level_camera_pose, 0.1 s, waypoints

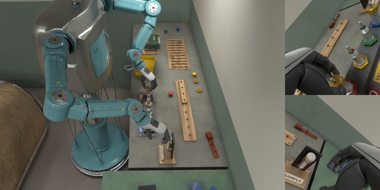R 56 937 662, 0 100 0, 97 0 -25, 42, tips 15 18 124, 24 75 126, 7 76 125. L 25 1046 1110, 0 100 0, -88 0 47, 25, tips 19 -26 124, 24 -66 126, 6 -65 125. Base. Camera 1139, -1 71 71, 100 1 0
R514734416500600500597500475042t500500500i500500500m500500500 L506761528500600500412500547025t500500500i500500500m500500500 B500500500

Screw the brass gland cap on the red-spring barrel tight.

R514734416500600500597500474042 L506761528500600500413500549029t500502500i500497500m500497500
